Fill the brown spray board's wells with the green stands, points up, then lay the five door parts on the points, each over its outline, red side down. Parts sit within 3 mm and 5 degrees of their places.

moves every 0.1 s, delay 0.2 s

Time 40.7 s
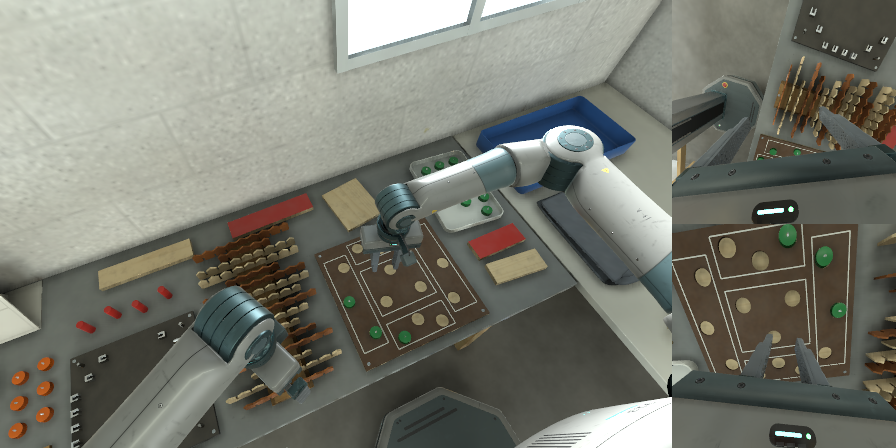C557 R529708350500600500400500490042e609631366 L468668282500600500425500566128e422612211

R560499547500504500500
R560499547500504500500
R560499547500504500500
R560500547500504499500
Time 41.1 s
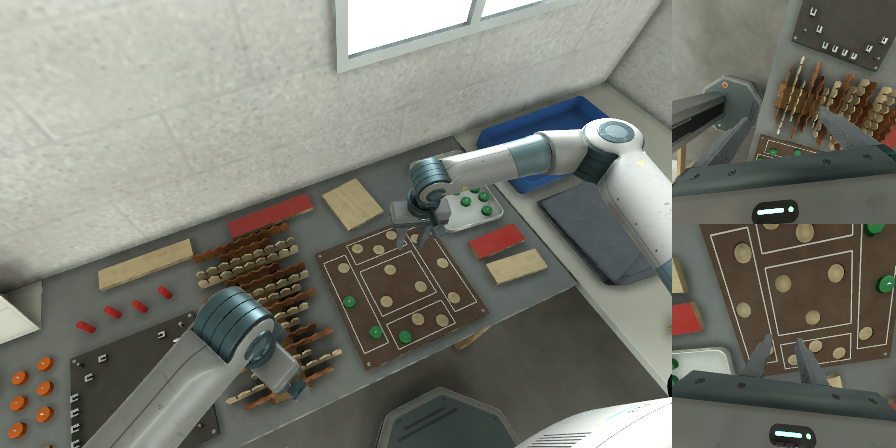C557 R549708367499600500400499495042e634631370 L468668282500600500425500566128e422612211

R560499548500504499500e549495497
R560499547500504499500
R560499548500504500500
R560499547500504500500
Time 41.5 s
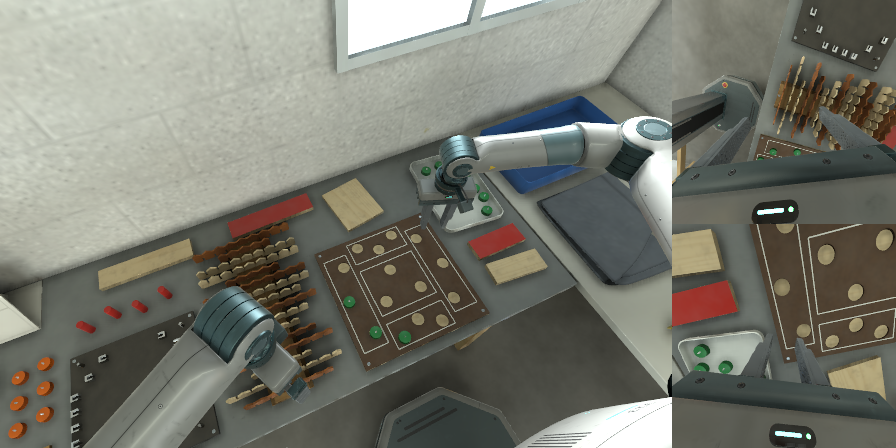C557 R564708380500600500400500498042e647630370 L468669282500600500425500566128e422612211

R560500547501504500500
R555503543
R548506537501503500500
R534510526
